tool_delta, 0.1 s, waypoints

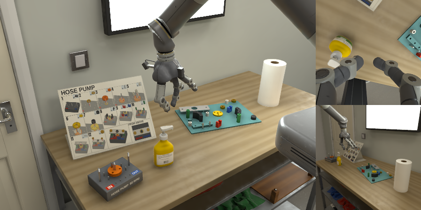R 38 501 977, 8 100 5, 60 -9 79, 17, tips 0 -21 175, 30 120 161, 0 19 178, -30 124 157. Base. Camera 1535, -1 46 89, 100 1 0

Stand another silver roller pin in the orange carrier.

R470647521500513481501t500500499i500504496m500500500r500500500 B500500500
